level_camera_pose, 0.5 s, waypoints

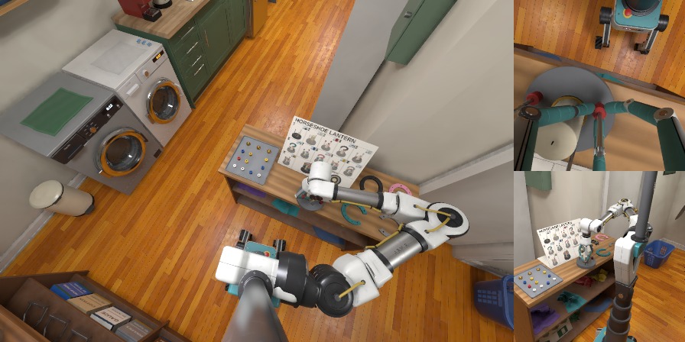R 239 941 289, 0 100 0, -80 0 61, 14, tips 0 -13 199, 12 7 199, -11 6 200. Base. Camera 1009, 0 91 42, 100 0 0
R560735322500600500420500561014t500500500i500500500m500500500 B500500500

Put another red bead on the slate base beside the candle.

R560741322500600500421500561000t500507498i492495497m509494497 B500499500
